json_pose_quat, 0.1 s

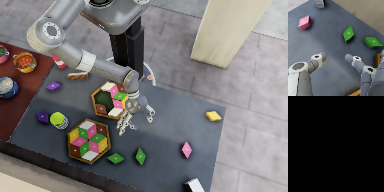R 360 487 911, 32 54 -78, 86 -51 0, 54, tips 0 -40 176, 30 125 157, 0 38 178, -30 125 157. Camera 628 681 2034, -33 -23 -92, -60 80 2
{"arm": {"position": [0.360, 0.487, 0.911], "rotation": [0.163, -0.819, -0.469, -0.288], "gripper": 0.054, "thumb": [0.000, -0.040, 0.176], "index": [0.030, 0.125, 0.157], "middle": [0.000, 0.038, 0.178], "ring": [-0.030, 0.125, 0.157]}}

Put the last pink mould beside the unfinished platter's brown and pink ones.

{"arm": {"position": [0.350, 0.539, 0.911], "rotation": [0.171, -0.809, -0.478, -0.297], "gripper": 0.055, "index": [0.030, 0.124, 0.157], "ring": [-0.030, 0.125, 0.156]}}
